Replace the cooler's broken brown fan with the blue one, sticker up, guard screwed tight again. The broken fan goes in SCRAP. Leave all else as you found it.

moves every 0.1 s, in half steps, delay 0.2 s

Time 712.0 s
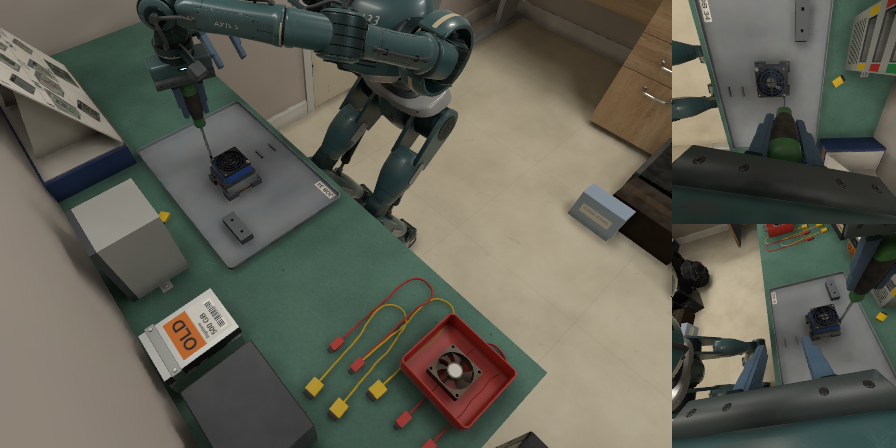C555 R441636460546571446423500436049e411615562 L426638423500600500410500457029e500599424

L502510499500616500500e501506488
L500510500500620500500e501506493
L500510500499620498500e499510494
L499510498499620498500e498510492
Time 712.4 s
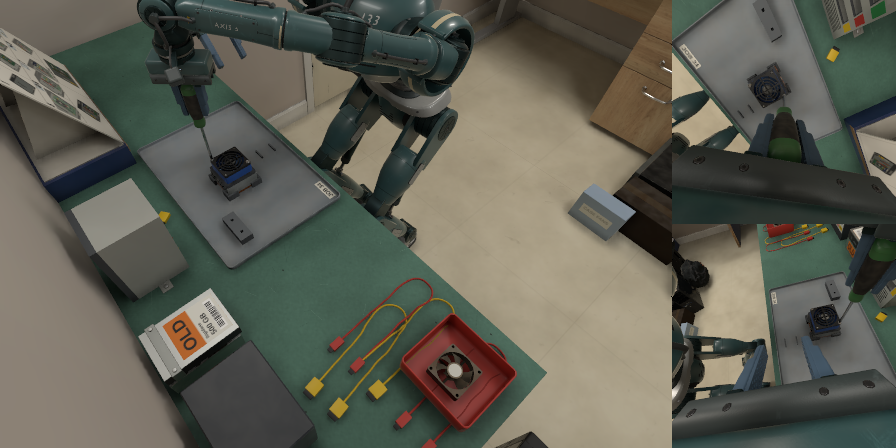C555 R441636460546571446423500436049e411615562 L427638423500600500401500515029e500600423

L499510498500620500500e499510489
L499510498500620500500e499512489
L499510498500622500500e498510492
L497510499500620500500e497510493
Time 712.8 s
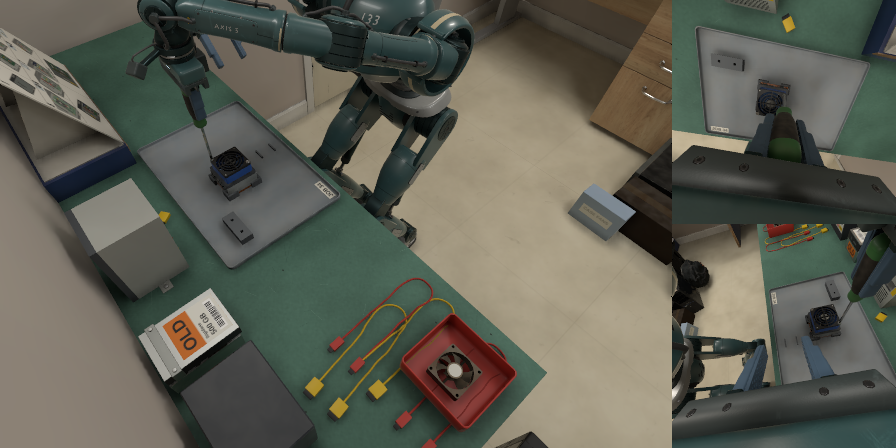C555 R441636460546571446423500436049e411615562 L427638422500600499449500586029e500601422

L497510499499622498500e496512495
L496510497499618498500e496512497
L497510499502600499500e496510497
L497510499502578499500
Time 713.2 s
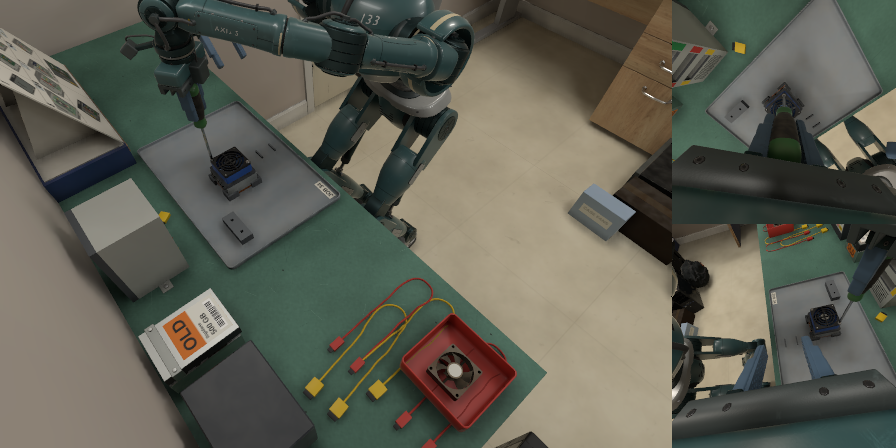C555 R441636460546571446423500436049e411615562 L427638422500600499535501594029e500603421

L498510501500574500500
L496510502500576500500
L496510500502576499500
L496510500501578497500
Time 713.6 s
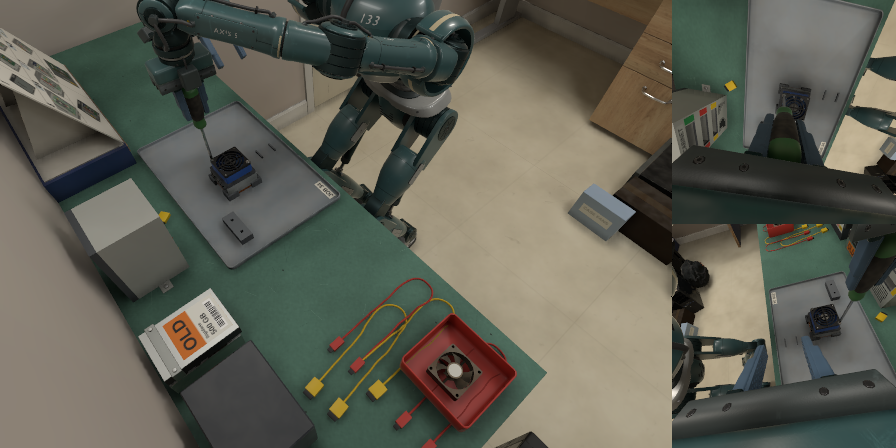C555 R441636460546571446423500436049e411615562 L427638422499600499584501554029e499604420

L496510502500578500500e499502498
L498510501500574500500
L498510501500558500500
L498510501502540499500
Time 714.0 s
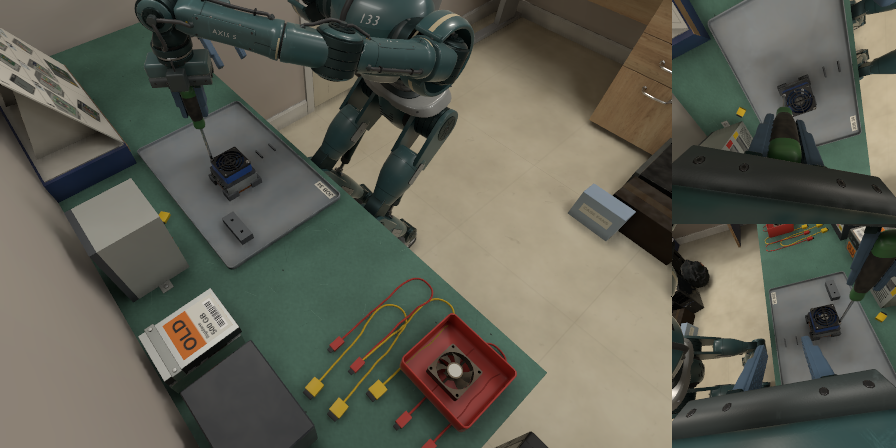C555 R441636460546571446423500436049e411615562 L426638421500600500600500502029e498605421

L498510501502532499500
L498510501502530499500
L498510501500532500500
L496510502500532500500
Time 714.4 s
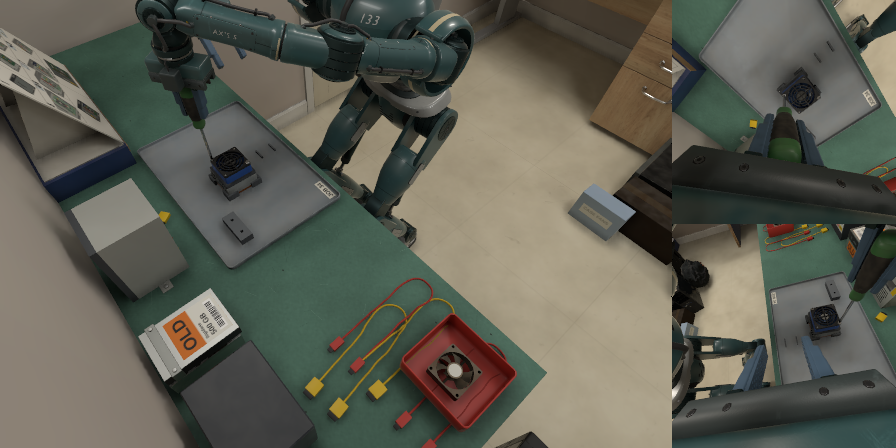C555 R441636460546571446423500436049e411615562 L426638421499600500596500471029e498605421

L498510501502530499500
L498510501502530499500
L498510501500530500500
L498510501500532500500
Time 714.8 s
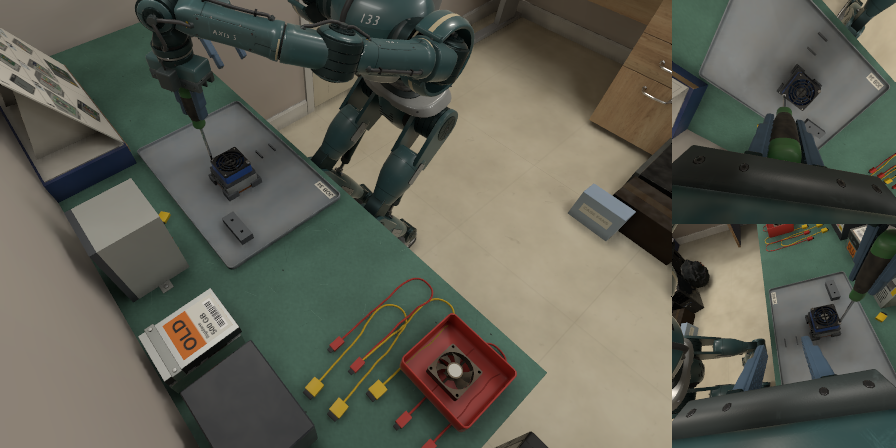C555 R441636460546571446423500436049e411615562 L426638421500600500589500454029e498606421

L499500498500496500500
hold
hold
L500500500
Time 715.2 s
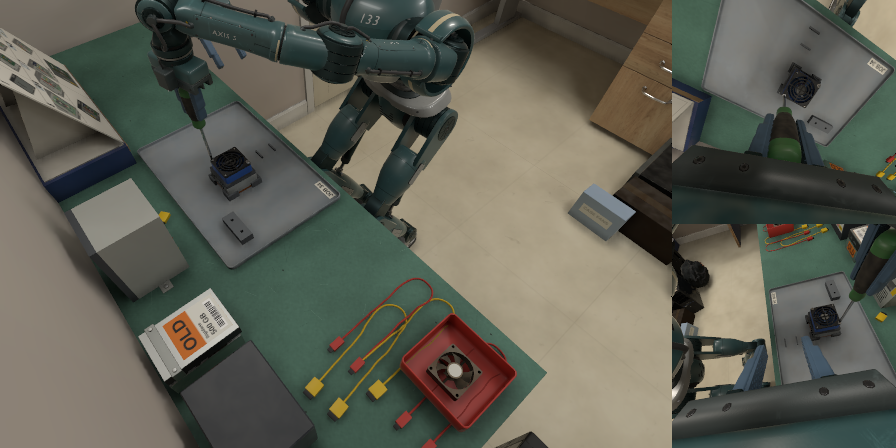C555 R440636460546571446423500436049e411615562 L426638421499600500584500446029e498606421

hold
L500498500
L500488500
L501476502501500502500
L509472509504500505500
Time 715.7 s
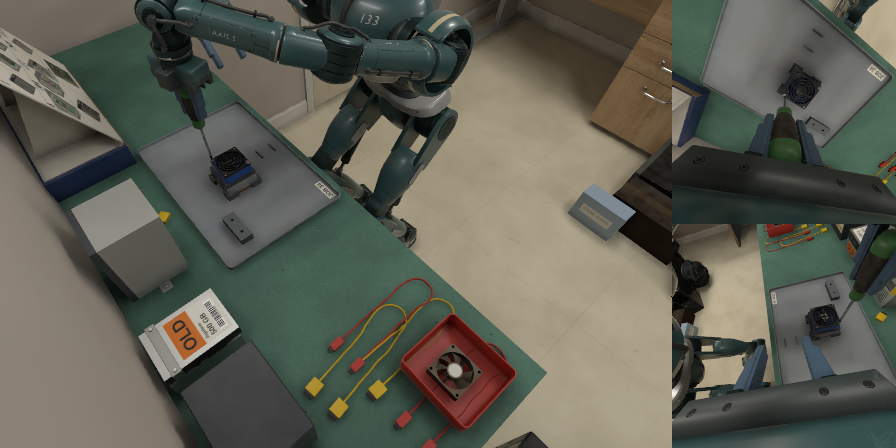C555 R440636460546571446423500436049e411615562 L426638421500600500585500448029e498606421

L517478516511490508500e529484468
L527490525520456510500e550488443
L534502535529422510500e565500427
L541508540539404508500e573510421
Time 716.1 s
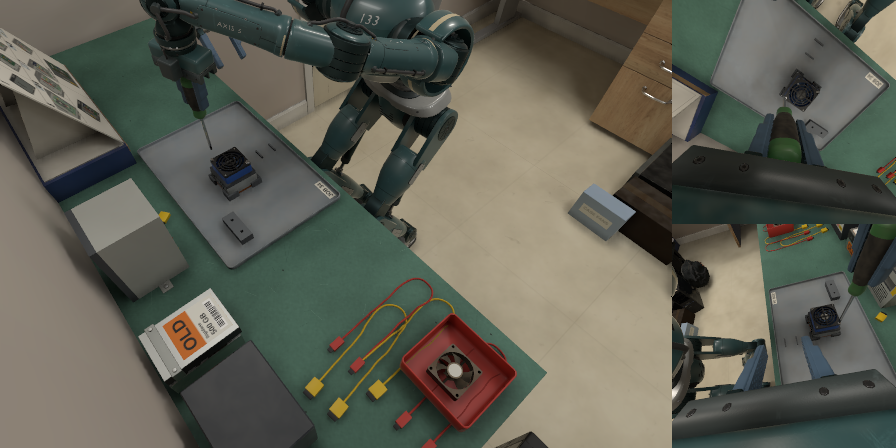C555 R440636460546571446423500436049e411615562 L428633424495600505589507454029e501603418

L544510541546398503500e577514428
L545514543549400496500e576518437
L544520546554400492500e577520443
L543526544558404488500e576524450
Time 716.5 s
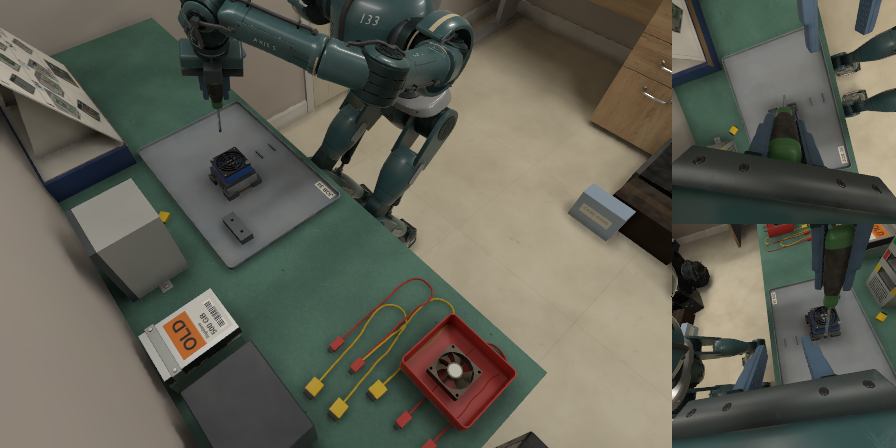C555 R440636460546571446423500436049e411615562 L438635432480595524595514527029e516604403

L544532541560406482500e577526457
L542532537564410476500e572524466
L537528536564414472500e566516475
L527522525560416463500
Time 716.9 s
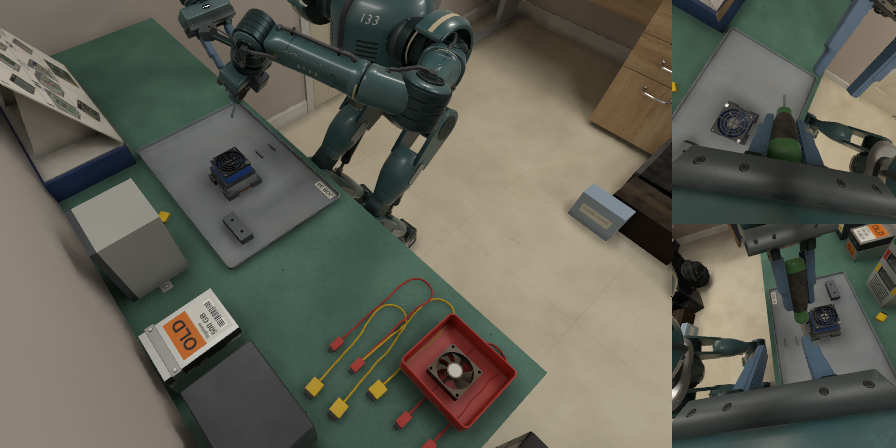C555 R440636460546571446423500436049e411615562 L447641442465584542553481583029e533609392

L518514514555420456500
L508506507552420451500
L504500503547424449500e511472508
L500498500528450467500
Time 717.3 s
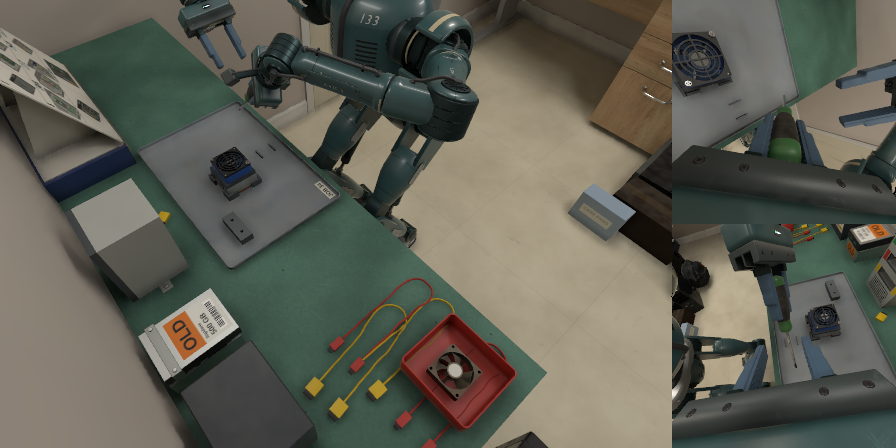C555 R440636460546571446423500436049e411615562 L453645446458575551486439578029e544611388

L499500498510482489500
hold
L500500500
hold
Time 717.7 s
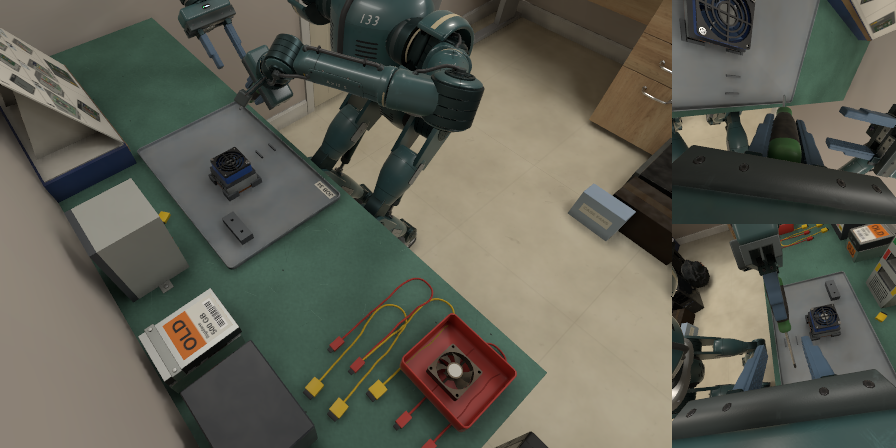C555 R440636460546571446423500436049e411615562 L453645446457574551452433557029e546607389

R505506496
R509516487
R517530476499498503500
R523538469
R528544467
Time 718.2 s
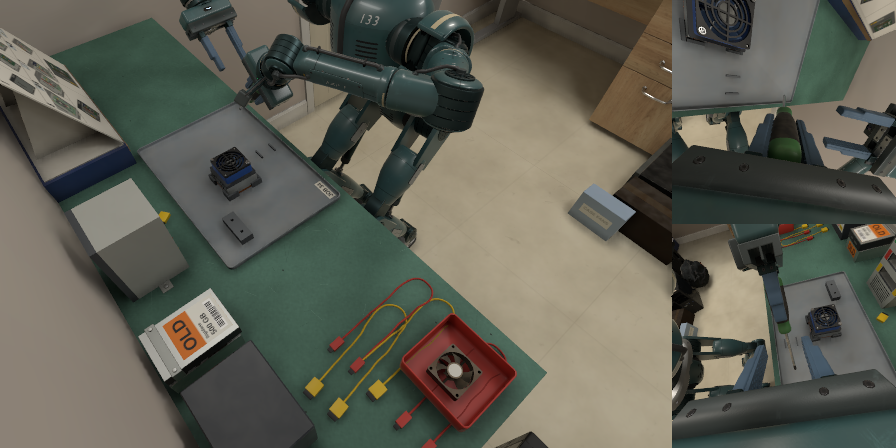C555 R441637458546571446424500436049e410615561 L453645447457574551452433557029e546607389

R528546467
R524538471
R518528478
R512522483
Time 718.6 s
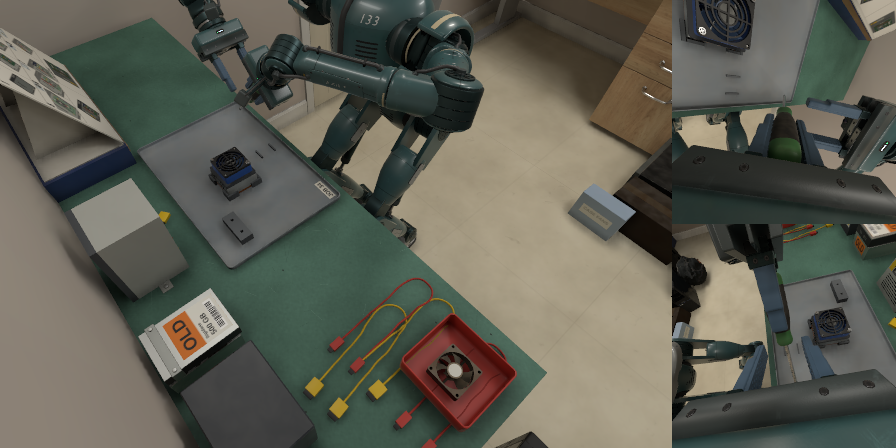C555 R447647451545571446424499435049e409617554 L453645447457574551452433557029e546607389

R511518486
R506510493
hold
R500500500
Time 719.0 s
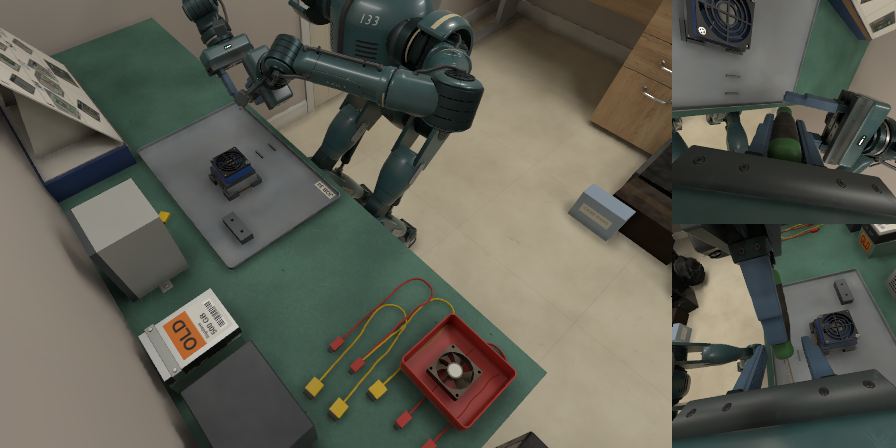C555 R450651447545571446424499435049e409618549 L453645447457574551452433557029e546607389

R500500500500500500460
R500500500500500500460
R500500500500500500460
R500500500500500500467
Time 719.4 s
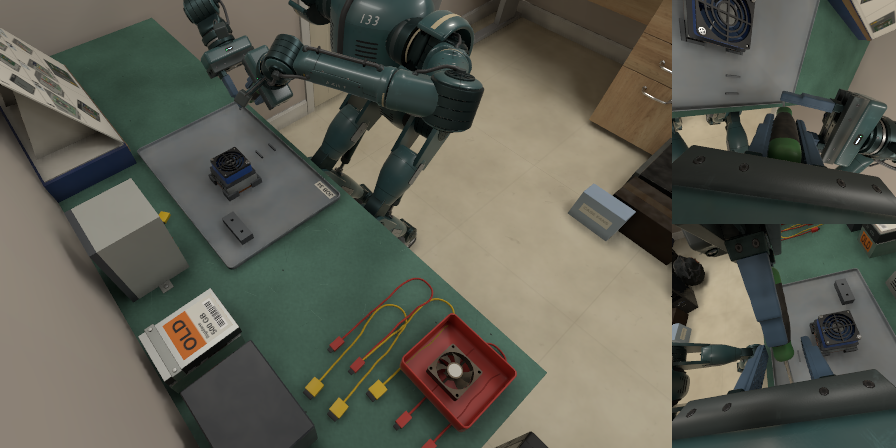C555 R451652447545571446424499435047e409618549 L453645447457574551452433557029e546607389

hold
hold
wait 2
L500500500500500500519
hold
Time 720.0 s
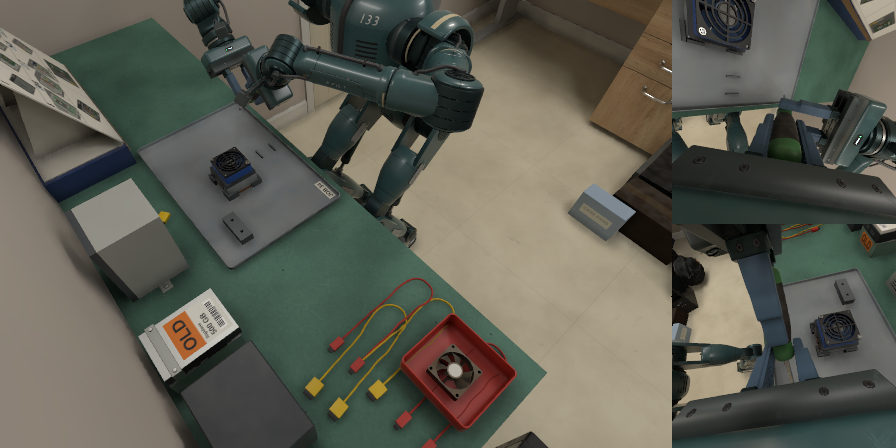C555 R451652447545571446424499435027e409618549 L453645446457574551452433557029e546607389

hold
hold
L503496496
L507488492
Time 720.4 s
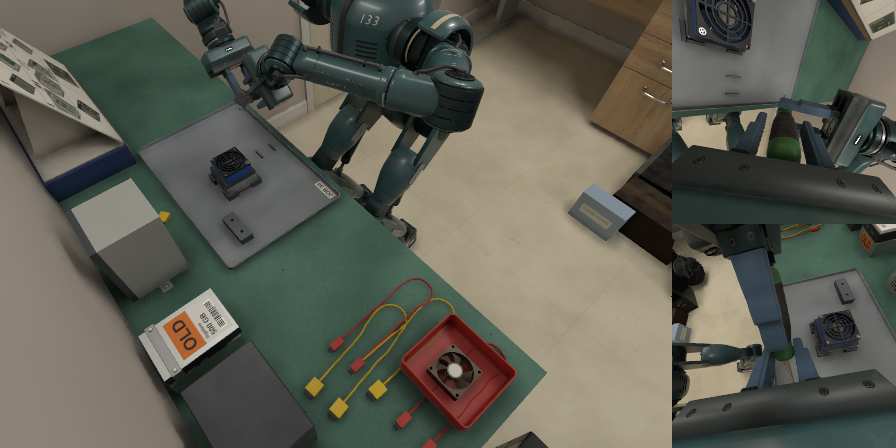C555 R451652447545571446424499435027e409618549 L453645447457574551452433557048e546607389

L514474482
L524458471
L531446463
L537440458
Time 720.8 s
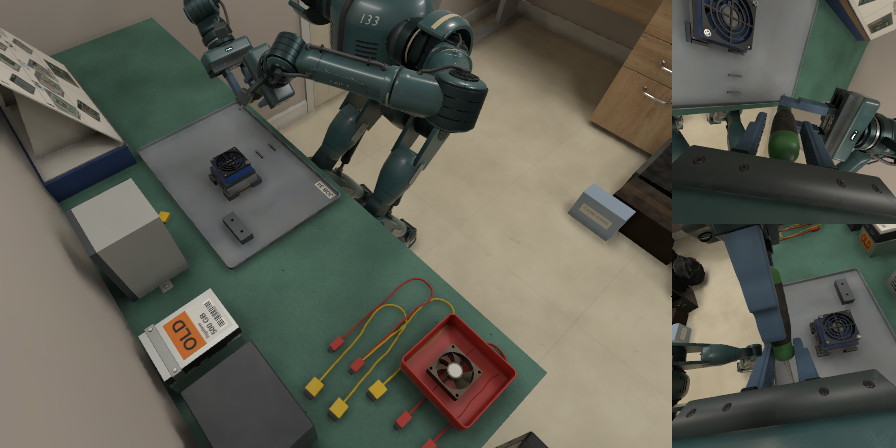C555 R451652447545571446424499435027e409618549 L454642445457574551452433557048e548607389

R500502500501500502500 L539448452
R498508501504500505500 L545464445e546502498
R499518503511500508500 L548478444e550508498
R497532504518502516500e507474477 L549488441e549516496
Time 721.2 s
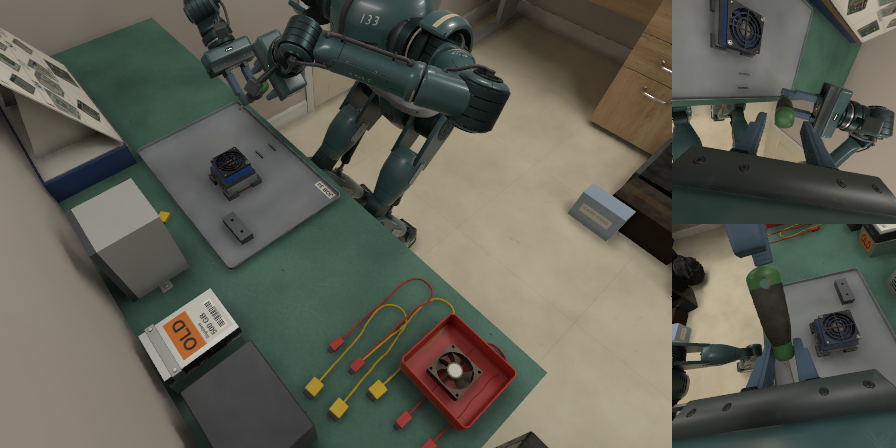C555 R451652447545571446424499435027e409618549 L462630435457574551452433557048e557607388

R495542504526502521500e510466466 L551492440e547520497
R494546507528502522500e512466456 L550496443e544518499
R493550508529502524500 L541496452
R493550508530500526500 L528496467
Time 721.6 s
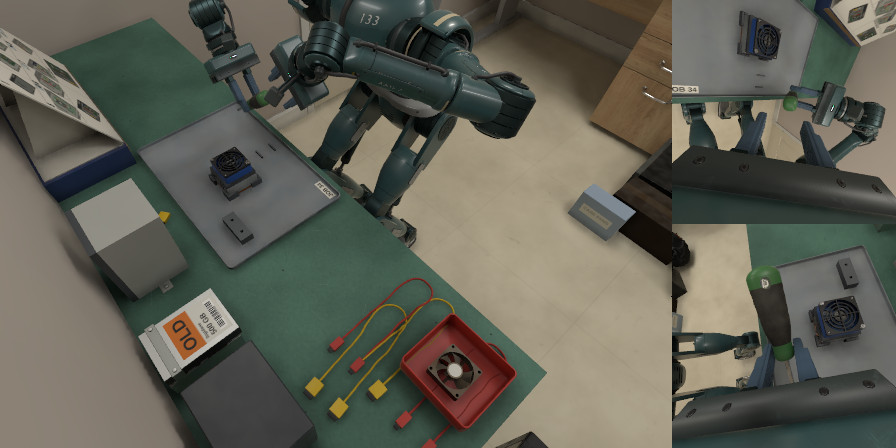C555 R450658448539580454424499435027e410613544 L471627424457574551453433557048e568610388

R494548507529500524500 L517500481
R493546508529502524500
R494546510529502524500
R494544510529500524500
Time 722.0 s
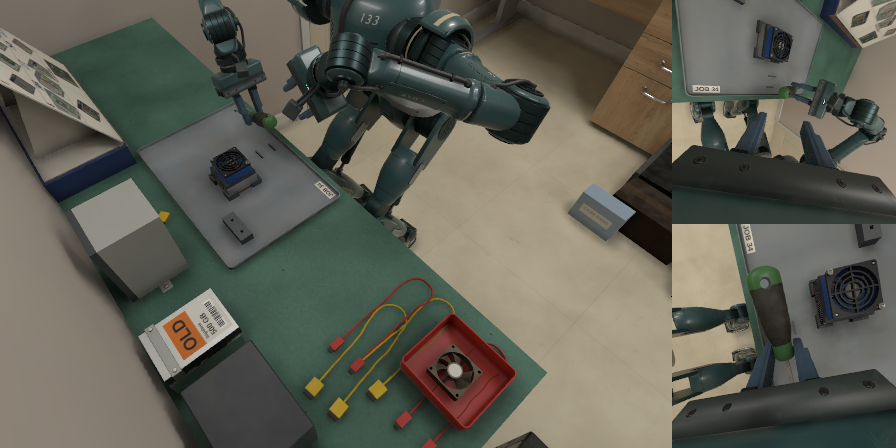C555 R449670449521595476424500436027e413608533 L480626415457574551453433557048e574613388

R494542507526500521500
R497540504516500515500
R499538503508500507500
R498536501
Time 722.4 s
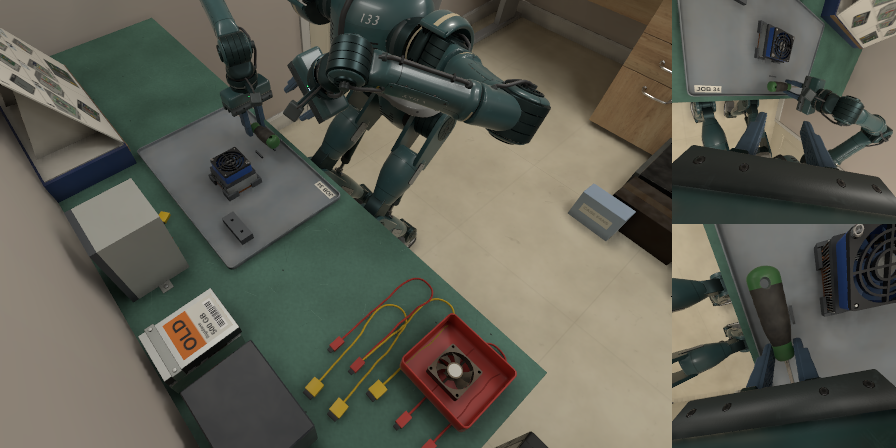C555 R448679451505600494423500436027e418605520 L480626414457574551453433557048e574613388

R500530500
R500522500
R500514500e503500496
R500506500
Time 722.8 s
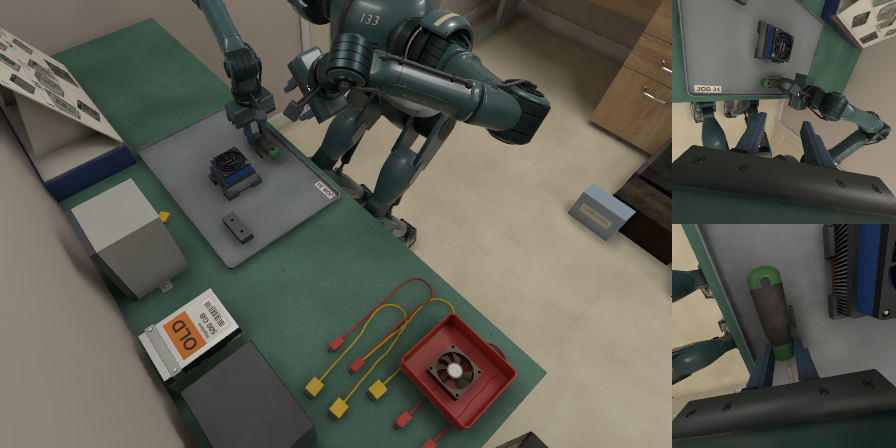C555 R447687451500600500423500436027e419608516 L480626414457574551453433557048e574613388

hold
hold
hold
R500500500500500500520
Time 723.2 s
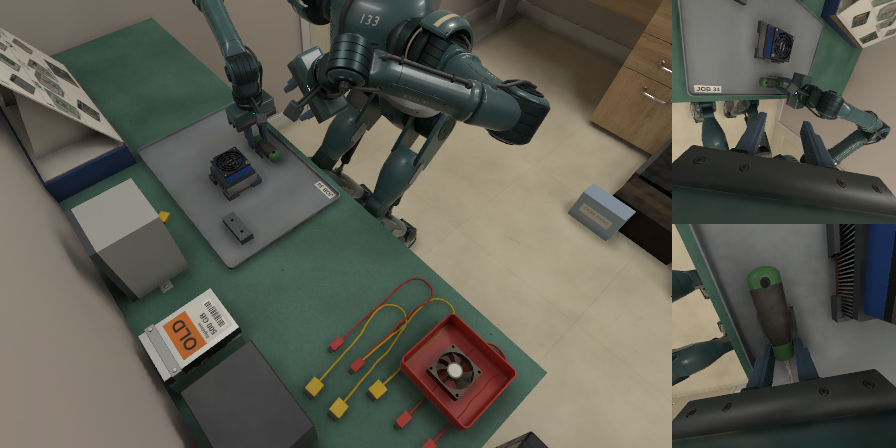C555 R447689451500600500423500436027e419608516 L480626414457574551453433557048e573613388

hold
hold
hold
hold
hold
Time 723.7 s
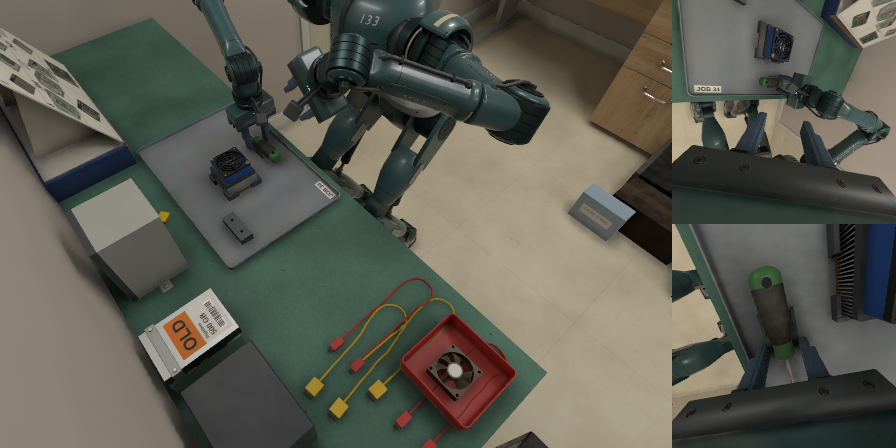C555 R447689451500600500423500436046e419608516 L480626414457574551453433557048e573613388

R500494500
R500484500
R500470500
R499456503
R494442507
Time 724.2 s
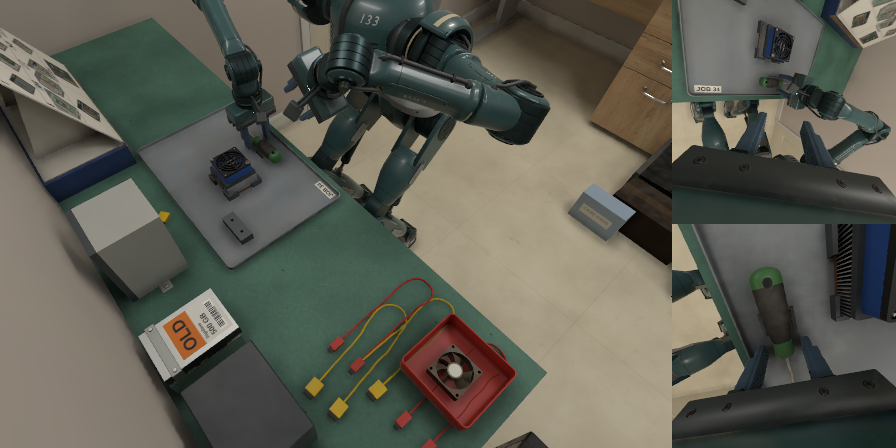C555 R447688451500600500423500436047e419608516 L480626414457574551453433557048e573613388

R489434514
R487428519
R483428521
R484440518
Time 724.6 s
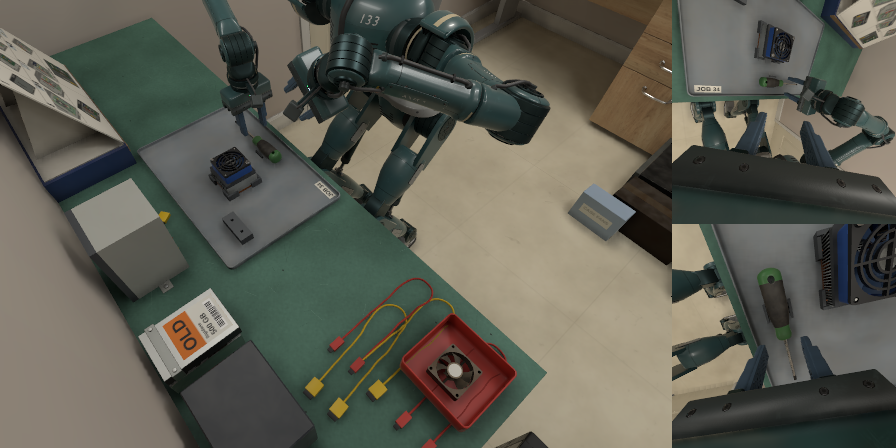C555 R446676453500600500423500436047e419603521 L480626414457574551453433557048e573613388

R491458513
R494478507
R497490504
hold
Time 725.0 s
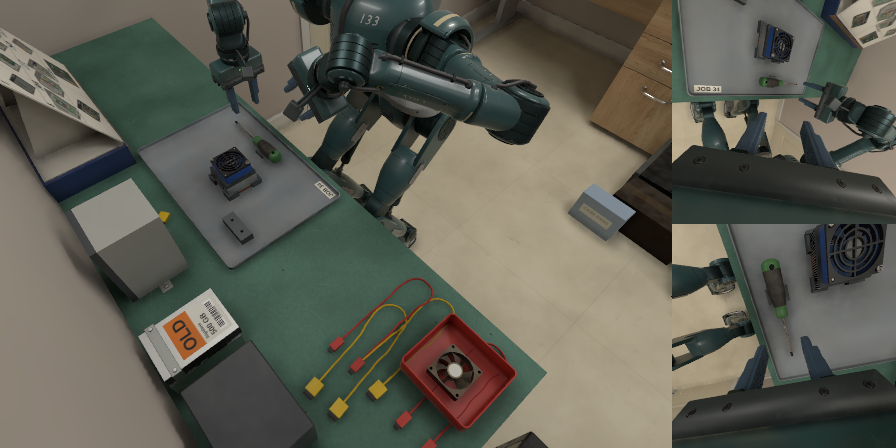C555 R443663457500600500423500436047e419598527 L480626414457574551453433557048e573613388

hold
hold
hold
hold
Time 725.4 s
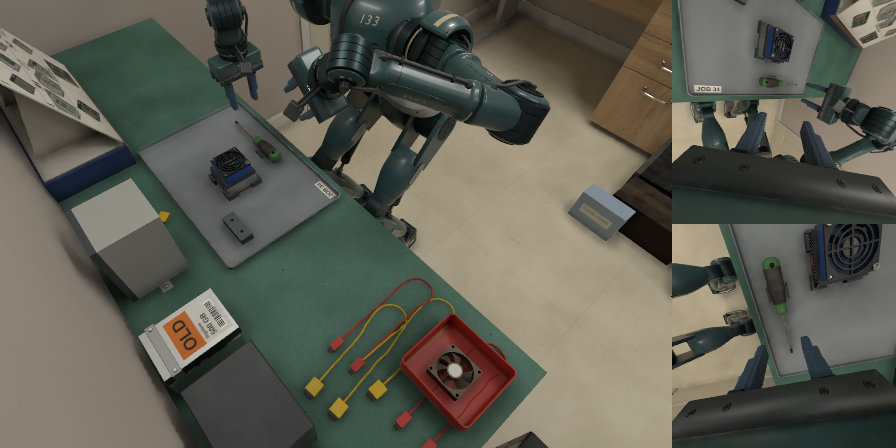C555 R443662457500600500423500436047e419598528 L480626414457574551453433557048e573613388

hold
hold
hold
hold
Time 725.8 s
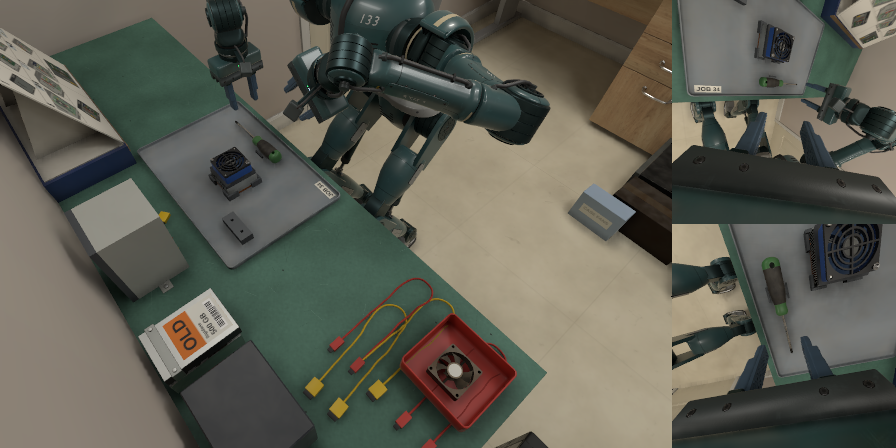C555 R443662457500600500423500436047e419598528 L480626414457574551453433557048e573613388

hold
hold
hold
hold
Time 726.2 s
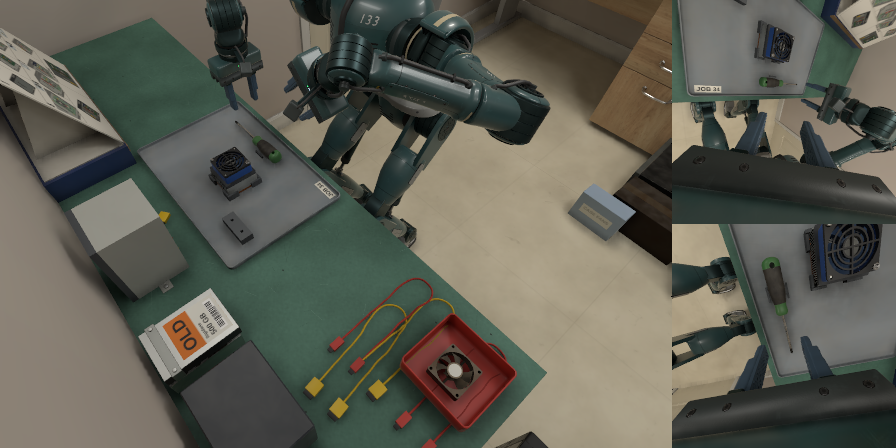C555 R443662457500600500423500436047e419598528 L480626414457574551453433557048e573613388

done
